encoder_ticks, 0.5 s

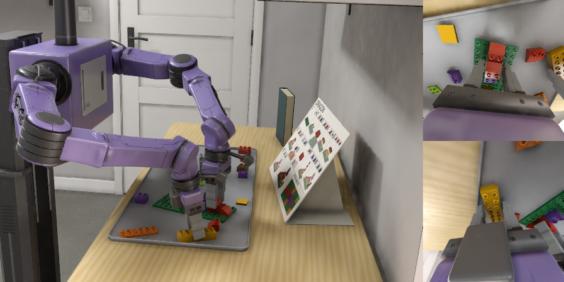R joints 77 65 83 113 -87 -76 -133, 484 -252 33, 18 9 -98, -44 90 0, 42. L joints 89 -6 69 61 75 86 26, 509 -93 46, 0 1 -100, -27 -96 0, 42. Torso joints 702. Base. Camera 688 -1427 655, -14 94 -31, 99 15 3
2921,2787,2996,3328,1061,1185,531,42,3066,1975,2837,2746,2901,3023,2339,42,702,0,0,2048

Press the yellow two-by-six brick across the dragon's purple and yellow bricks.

2918,2785,2993,3325,1056,1193,530,0,3106,2004,2849,2794,2909,3047,2330,42,703,0,0,2048
